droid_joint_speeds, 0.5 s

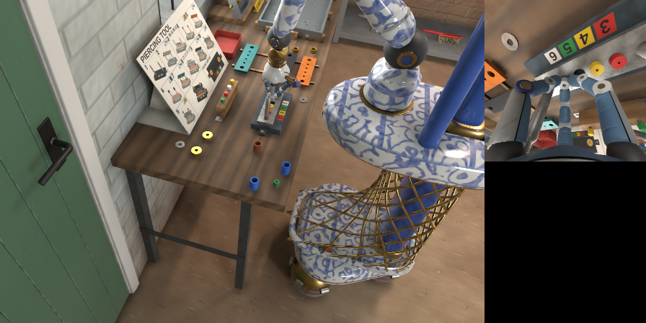R joints -6 40 -14 127 5 13 -41, 408 -77 815, -1 -14 -99, 86 50 -8, 13, tips 0 -16 146, 12 6 146, -12 6 146. Torso joints 572. Base. Camera 230 1047 1745, 16 -64 -75, -96 -29 5

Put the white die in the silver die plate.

[0.00, 0.00, 0.00, 0.00, 0.00, 0.00, 0.00, 0.87, 0.000, -0.021, 0.006, 0.014, 0.013, 0.005, -0.016, 0.013, 0.005, 0.000, 0.000, 0.000, 0.000]
